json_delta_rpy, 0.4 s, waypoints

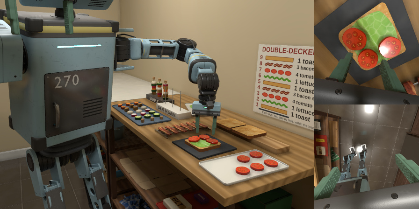R 359 -240 467, 0 0 -100, 0 -100 0, 110. L 380 397 61, 0 0 -100, -89 -45 0, 55. Base. Camera 965 -525 457, -66 71 -25, 73 68 0

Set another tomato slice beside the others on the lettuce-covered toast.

{"right": {"position": {"x": -0.4, "y": -0.1, "z": 0.2}, "rotation": {"roll": 0.0, "pitch": 0.1, "yaw": -0.1}}, "left": {"position": {"x": 82.4, "y": -44.7, "z": 12.4}, "rotation": {"roll": 0.2, "pitch": -0.4, "yaw": -0.1}, "grip": 0.52}, "base": {"forward": 0.1, "left": 0.0, "turn_left": 0.0}}
